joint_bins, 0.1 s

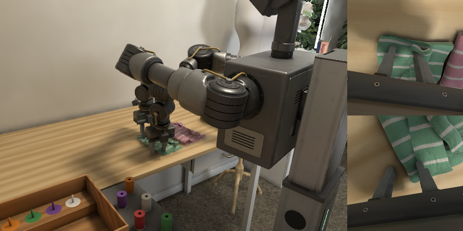R joints 93 -23 -110 80 -79 -4 32, 450 101 797, 21 -11 -97, -33 -94 4, 41. L joints 97 -2 -122 71 -59 18 -34, 581 36 797, -1 -5 -100, -33 -94 5, 34. Torso joints 661. Base. Camera -285 849 1392, 61 -69 -39, -74 -67 4

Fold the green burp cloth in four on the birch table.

129 129 126 131 131 128 130 109 128 128 128 128 128 128 128 88 129 128 128 128
